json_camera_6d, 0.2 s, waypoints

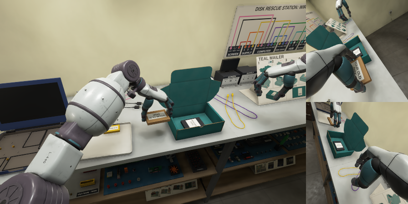R 527 -36 682, 2 81 59, -80 -34 50, 44, tips 21 26 153, 30 90 154, 6 90 154. L 18 63 697, 1 82 58, -96 17 -22, 102, tips 21 3 154, 30 -120 155, 6 -120 155. Base. Camera 586, -2 -81 -58
{"right": {"position": [0.527, -0.036, 0.682], "rotation": [-0.602, 0.480, -0.638, -0.798, -0.338, 0.498], "gripper": 0.044, "thumb": [0.021, 0.026, 0.153], "index": [0.030, 0.090, 0.154], "middle": [0.006, 0.090, 0.154]}, "left": {"position": [0.018, 0.063, 0.697], "rotation": [0.282, 0.549, -0.787, -0.959, 0.173, -0.223], "gripper": 0.102, "thumb": [0.021, 0.003, 0.154], "index": [0.030, -0.120, 0.155], "middle": [0.006, -0.120, 0.155]}, "base": [0.000, 0.000, 0.000]}

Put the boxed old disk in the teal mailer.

{"right": {"position": [0.527, -0.036, 0.682], "rotation": [-0.602, 0.480, -0.638, -0.798, -0.339, 0.498], "gripper": 0.043, "thumb": [0.021, 0.026, 0.153], "index": [0.030, 0.090, 0.154], "middle": [0.006, 0.090, 0.155]}, "left": {"position": [0.074, 0.054, 0.708], "rotation": [0.286, 0.550, -0.785, -0.958, 0.181, -0.222], "gripper": 0.087, "thumb": [0.022, -0.020, 0.155], "index": [0.030, -0.105, 0.157], "middle": [0.006, -0.112, 0.155]}, "base": [0.000, 0.000, 0.000]}
